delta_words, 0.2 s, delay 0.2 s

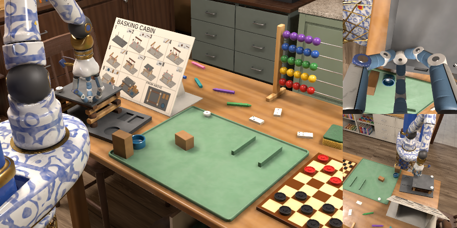R -307 710 1426, 0 100 0, 80 0 60, 18, tips 0 -17 146, 16 8 146, -14 10 145. Base. Camera 840, -2 48 88, 100 4 0

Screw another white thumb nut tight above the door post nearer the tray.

R right 1 up 1 away 1 cw 41 close 15t500525485i466487476m526479478 B500500500
